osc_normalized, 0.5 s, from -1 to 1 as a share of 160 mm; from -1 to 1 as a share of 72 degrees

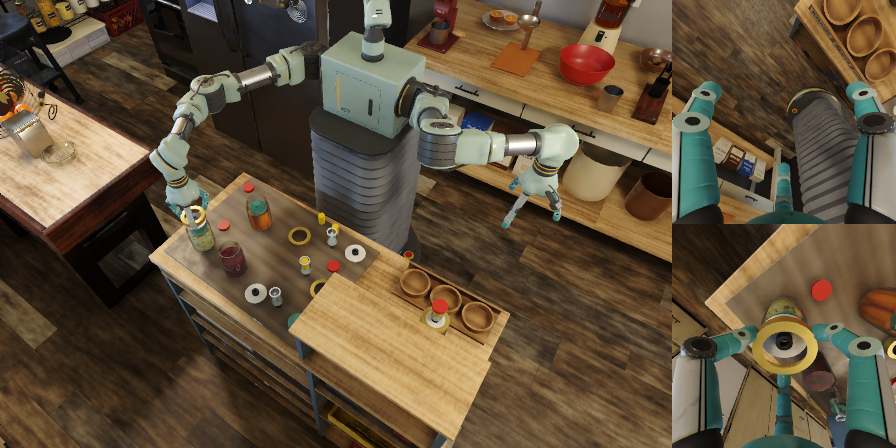R 641 -247 158, 0 0 -100, -41 91 0, 67, tips 0 -40 146, 37 21 146, -36 21 146. L 163 586 281, 0 0 -100, 96 -27 0, 142, tips 0 82 147, 71 -41 147, -71 -41 147. Base. Camera 1094 626 1221, -50 -36 -79, -57 82 -1

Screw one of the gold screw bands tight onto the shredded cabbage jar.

[0.004, -0.003, -0.053, 0.000, 0.000, 0.000, 0.26, 0.000, 0.000, 0.000, 0.000, 0.000, 0.000, 0.000, 0.000, 0.000, 0.000, 0.000, 0.000, 0.000, 0.000, 0.000, -1.00, 0.000, 0.000, 0.000, 0.000, 0.000, 0.000, 0.000, 0.000, 0.000, 0.000, 0.000, 0.000]
